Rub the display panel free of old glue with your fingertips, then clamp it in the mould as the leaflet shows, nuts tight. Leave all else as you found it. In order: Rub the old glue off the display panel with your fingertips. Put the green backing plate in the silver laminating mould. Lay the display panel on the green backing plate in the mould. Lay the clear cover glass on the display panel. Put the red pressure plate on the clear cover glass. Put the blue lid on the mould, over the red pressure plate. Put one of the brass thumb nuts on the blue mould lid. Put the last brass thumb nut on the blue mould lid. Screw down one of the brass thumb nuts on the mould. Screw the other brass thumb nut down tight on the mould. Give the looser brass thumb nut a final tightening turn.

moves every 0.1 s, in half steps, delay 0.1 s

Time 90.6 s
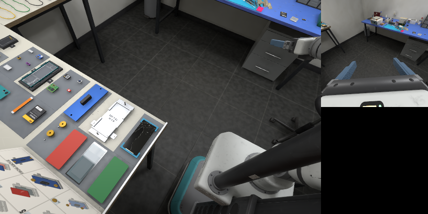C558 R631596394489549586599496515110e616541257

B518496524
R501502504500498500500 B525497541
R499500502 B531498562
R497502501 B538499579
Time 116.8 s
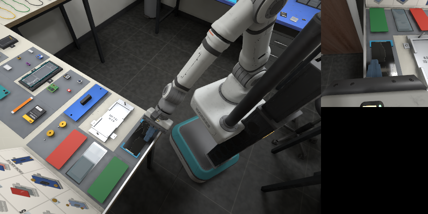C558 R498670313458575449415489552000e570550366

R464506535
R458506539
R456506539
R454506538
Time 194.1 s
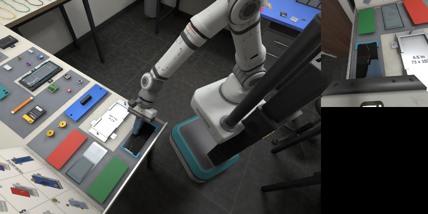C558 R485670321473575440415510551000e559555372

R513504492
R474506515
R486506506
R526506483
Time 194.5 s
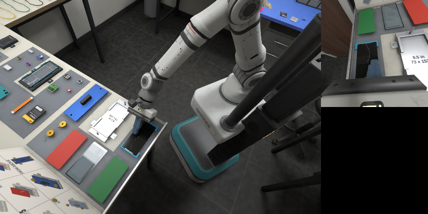C558 R485670321473575440415510551000e559555372

R513504492
R474506515
R487506507
R528506484
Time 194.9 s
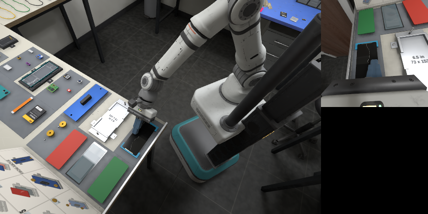C558 R484670321473575440415510551000e559555372

R513504492
R474506515
R486506506
R526506483
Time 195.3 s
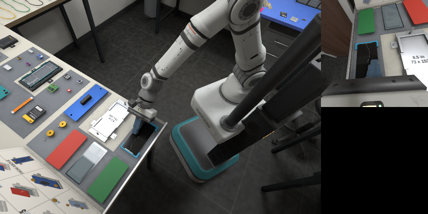C558 R484670321473575440415510551000e559555372

R513504492
R474506515
R487506507
R526506483
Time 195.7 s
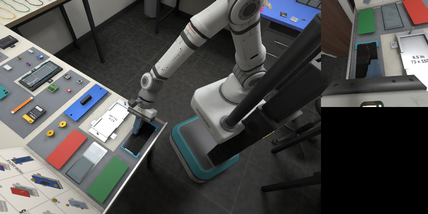C558 R484670321473575440415510551000e559555372

R513504492
R472506514
R486504506
R528506486
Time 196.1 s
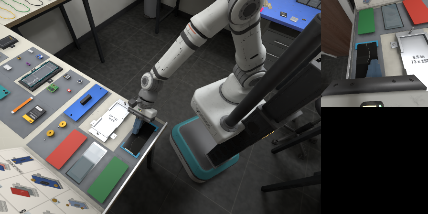C558 R484670321473575440415510551000e559555372

R522504503
R488506538
R500506527
R533506494
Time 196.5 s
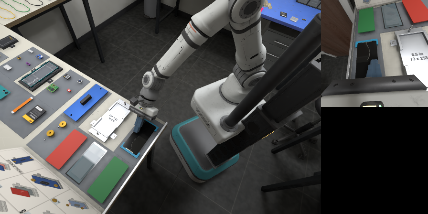C558 R486670323473575440415510551000e559554373

R516506495
R478506516
R487504508
R526506485
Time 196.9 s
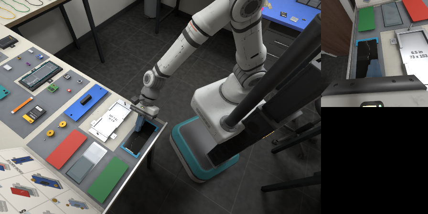C558 R487670324473575440415510551000e560554374

R511504491
R474506515
R487506507
R529506482
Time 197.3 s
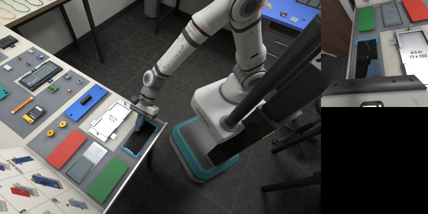C558 R486670324473575440415511551000e560554374

R522504484
R483506507
R469504519
R479504512
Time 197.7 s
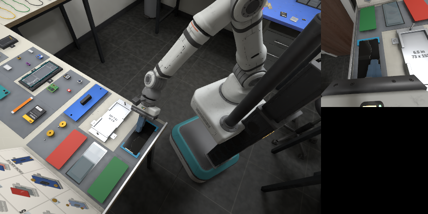C558 R488670323473575440415510551000e560553374

hold
hold
R519504487
R534506477
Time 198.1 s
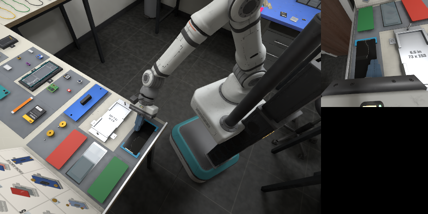C558 R487670324473575440415511551000e559554374

R506506494
R467506517
R485506508
R524506484
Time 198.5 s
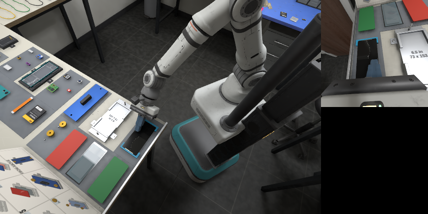C558 R487670324473575440415511551000e560554374

R511506491
R475506513
R487506507
R526506483
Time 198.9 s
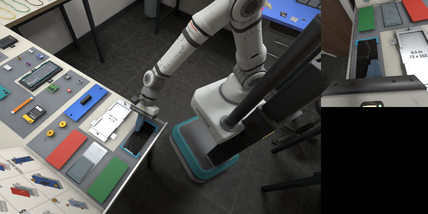C558 R487670324473575440415510551000e560554374

R511506491
R475506513
R486506506
R526506483
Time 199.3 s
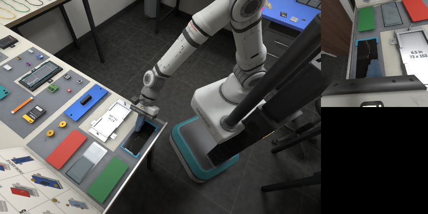C558 R487670324473575440415510551000e560554374

R511506491
R475506513
R487506507
R528506486
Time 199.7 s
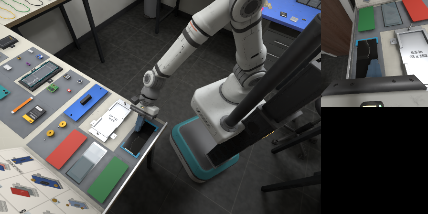C558 R487670324473575440415510551000e560554374

R520506504
R488506536
R499506529
R533506496
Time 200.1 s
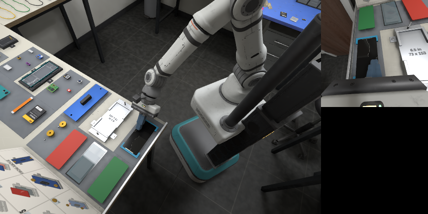C558 R488670327473575440415510551000e560553375

R516506495
R476506516
R487506508
R524506484
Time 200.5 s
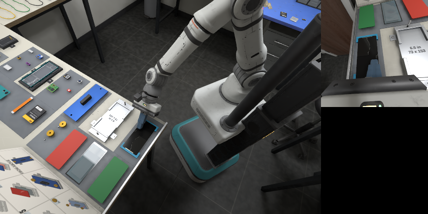C558 R488670327473575440415510551000e561553376

R513506492
R477506514
R487506507
R524506484
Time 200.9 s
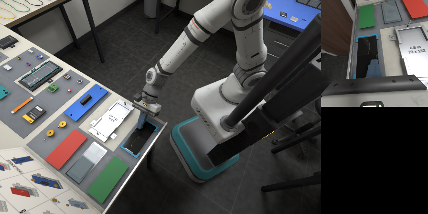C558 R489670327473575440415510551000e561553376

R511506491
R475506513
R487506507
R524506483
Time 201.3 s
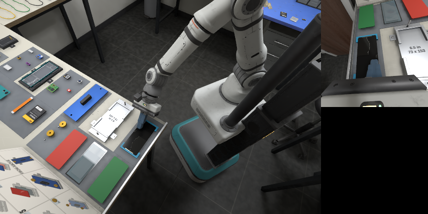C558 R488670327473575440415510551000e561553376

R513506492
R475506513
R487506507
R524506484
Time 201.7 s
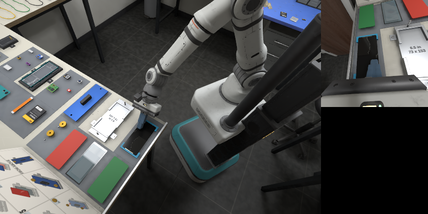C558 R489670327473575440415510551000e561553376

R511506491
R473506512
R486506506
R524506483
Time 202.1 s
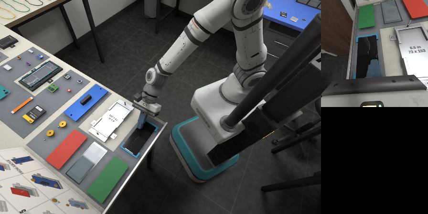C558 R489670327473575440415510551000e561553376

R513506492
R475506513
R485506508
R524506484
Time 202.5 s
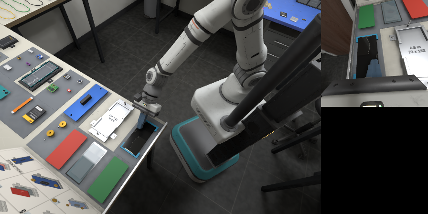C558 R489670327473575440415510551000e561553376

R511506491
R475506513
R486506506
R525506487
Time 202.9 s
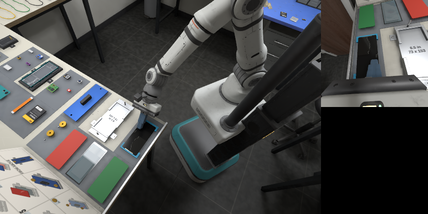C558 R489670327473575440415510551000e561553376

R520506502
R489506534
R500506527
R533506496
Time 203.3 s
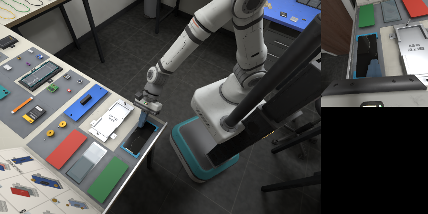C558 R490670330473575440415510551000e561552377

R516506495
R476506517
R489506509
R526506483
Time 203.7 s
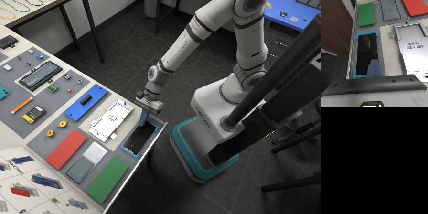C558 R490670331473575440415510551000e562552377

R521506486
R485506508
R471506518
R479506512
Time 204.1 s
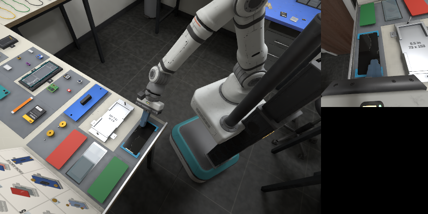C558 R492670330473575440415510551000e563551377

hold
hold
R517506486
R534504479
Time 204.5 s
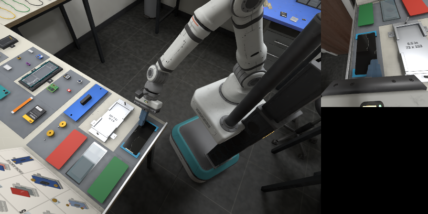C558 R491670330473575440415511551000e561552378

R506504495
R469506518
R486506506
R526506483
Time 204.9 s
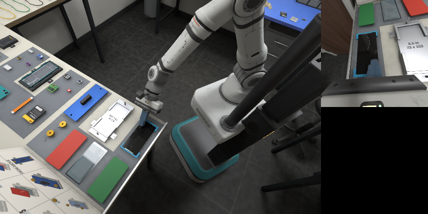C558 R491670331473575440415510551000e562552377

R513504492
R472506514
R486504506
R524506484
